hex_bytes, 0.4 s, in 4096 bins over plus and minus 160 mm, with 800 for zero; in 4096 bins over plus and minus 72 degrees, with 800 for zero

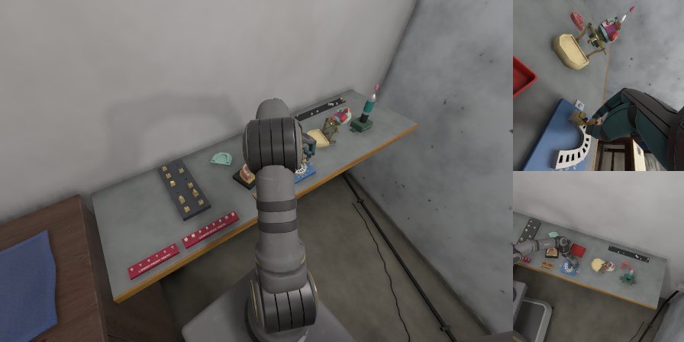R 165 555 565, 7 98 -20, 97 -1 25, 4, tips 12 27 105, 13 50 105, 6 37 56. Base. Head -39 48. Camera 608, 0 74 67, 100 0 0

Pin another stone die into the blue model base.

81C80683F800800800FFF800800800800800800800800800800800800800800
